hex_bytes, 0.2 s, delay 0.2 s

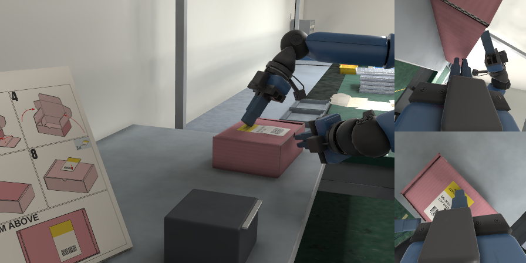R 131 265 1148, -52 80 -30, -51 -1 86, 0. L 247 288 1053, -37 28 89, -33 -93 16, 7. Base. Camera 358, 0 25 97, 100 -2 0

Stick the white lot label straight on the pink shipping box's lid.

79574E7BF800800800FB78077FA80880A804800E87800800800
